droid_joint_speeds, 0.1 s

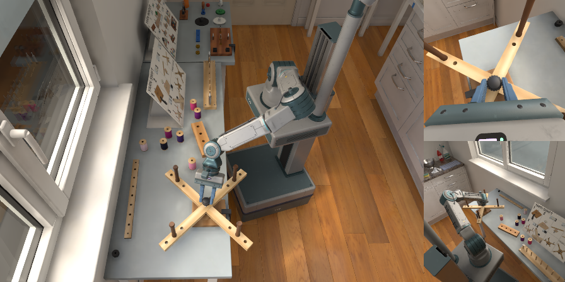R joints -75 61 -57 105 111 52 79, 540 402 877, 30 50 -81, 86 -51 0, 33. Torso joints 538. Base. Camera 701 989 2065, -18 -58 -79, -96 29 0

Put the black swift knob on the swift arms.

[0.02, 0.04, 0.04, -0.04, 0.04, -0.02, -0.01, 0.99, 0.000, 0.000, 0.000, 0.00]
